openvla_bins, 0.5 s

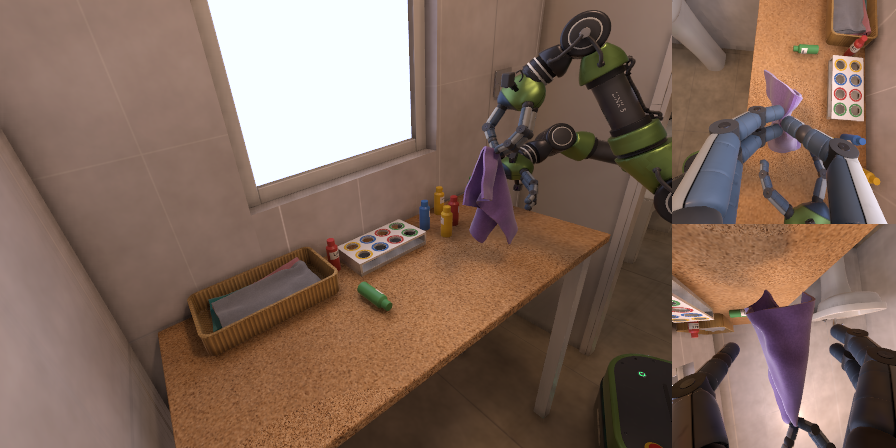R 418 -62 813, -49 77 -42, 77 15 -62, 101, tips 0 -59 146, 12 58 147, -12 59 147. L 346 -162 688, -33 93 16, -52 -33 79, 0, tips 0 6 142, 12 -8 145, -12 -8 145. Base. Camera 517, -13 -88 -45

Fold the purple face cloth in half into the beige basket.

117 134 130 113 93 113 193 128 131 128 128 125 128 128 125 128 128 128 128 128 128 128 0 128 128 128 128 128 128 128 128 128 128 128 128
